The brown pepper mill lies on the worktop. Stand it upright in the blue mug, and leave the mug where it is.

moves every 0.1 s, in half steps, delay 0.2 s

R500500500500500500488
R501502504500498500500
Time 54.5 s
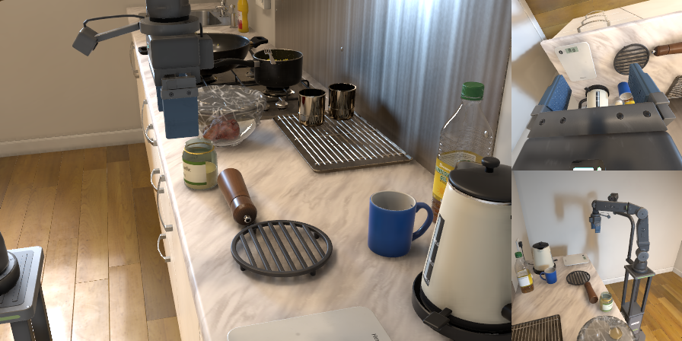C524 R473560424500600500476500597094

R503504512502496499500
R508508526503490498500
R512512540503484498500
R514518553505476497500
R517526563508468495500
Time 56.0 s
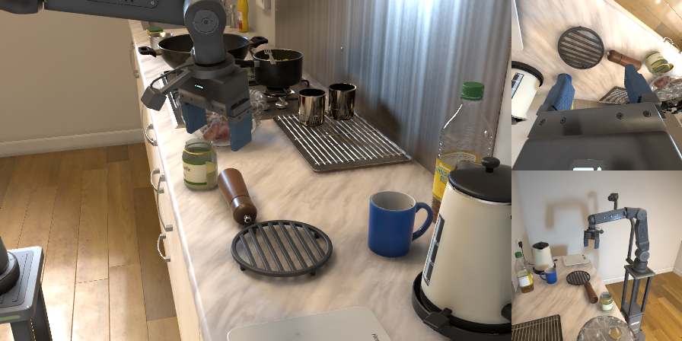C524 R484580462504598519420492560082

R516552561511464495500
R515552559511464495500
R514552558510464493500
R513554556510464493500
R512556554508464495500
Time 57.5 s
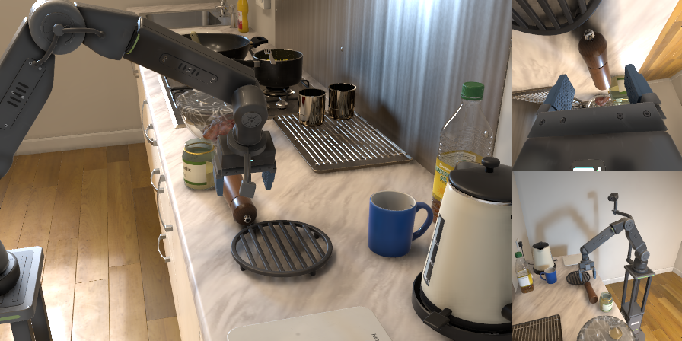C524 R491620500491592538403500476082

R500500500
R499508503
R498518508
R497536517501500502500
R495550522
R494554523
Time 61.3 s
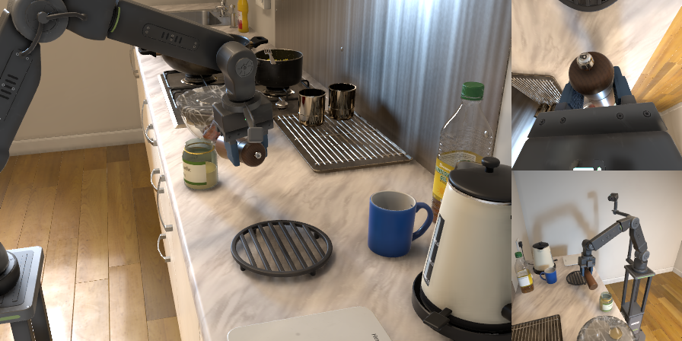C524 R494604503509599515410514458046

R548426475475484476500
R556436473475482476500
R561444472475482476500
R566454469475482476500
R569462467475482473500
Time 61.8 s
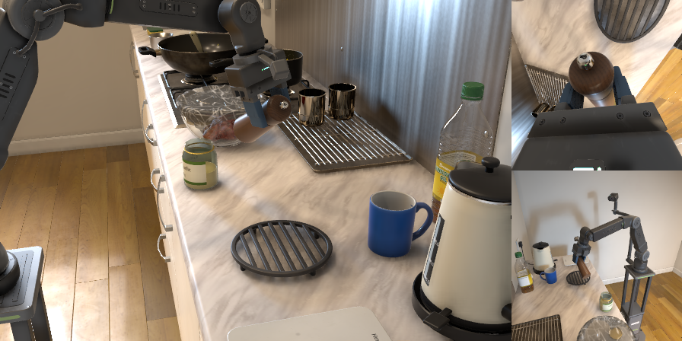C524 R507584497529595494422521441046

R571472465475482473500
R570478468475484473500
R570486468475484476500
R570492468475482476500
R568498469475482476500
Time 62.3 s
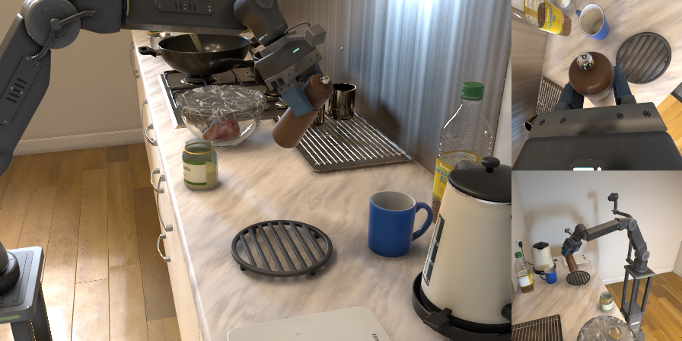C524 R525576489552583480438521425046

R564500470474482474500
R562504471474482474500
R562506471476482475500
R561508472476482475500
R557508474474484474500
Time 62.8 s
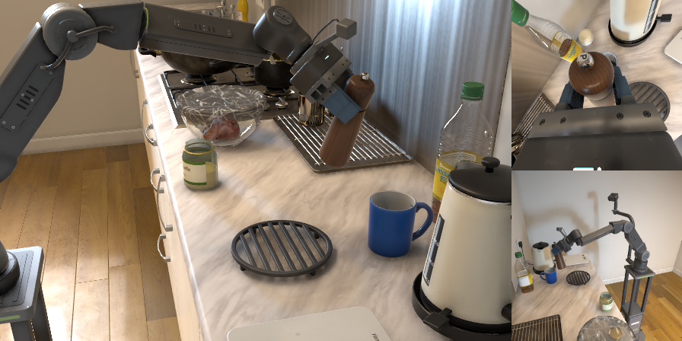C524 R543576481573563472455513412046

R555510478475484476500
R549514480478484478500
R538512485486488485500
R527510490493494493500
R513504494
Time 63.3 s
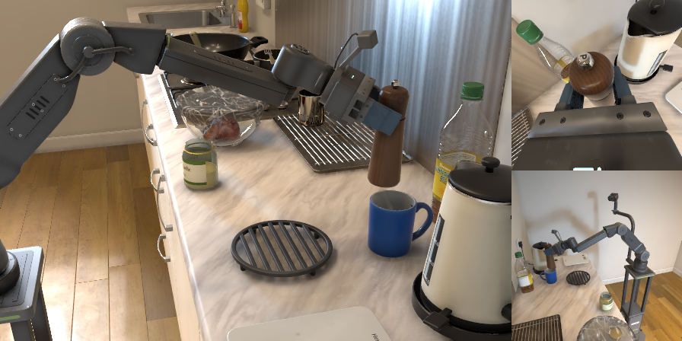C524 R557579475588540473470501405046

hold
hold
R500498500
hold
R500504500
R499516498
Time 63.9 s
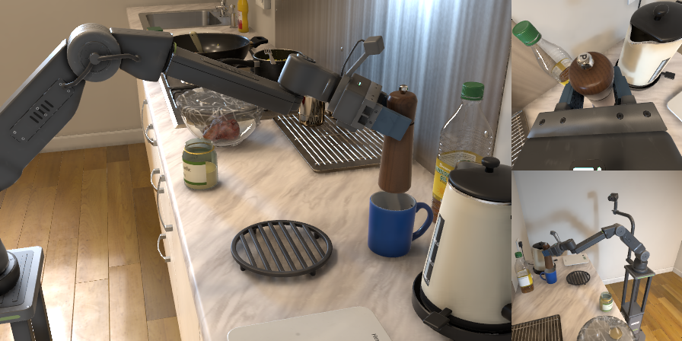C524 R559580474589538474471500404046

R499530498
R500540500
R500550500
R500556500
R500560500
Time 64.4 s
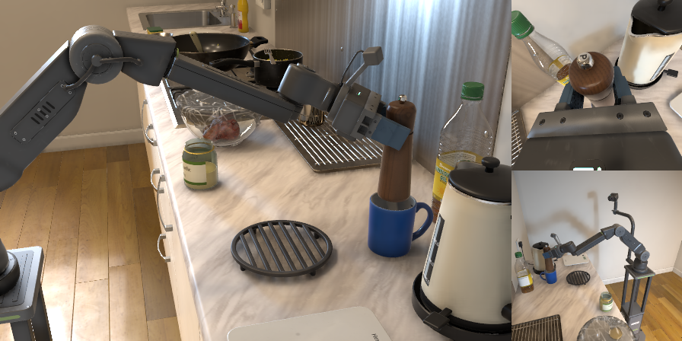C524 R559585474589538473471500404046

R500562500
R500560500
R500554500
R499542498
R499528498
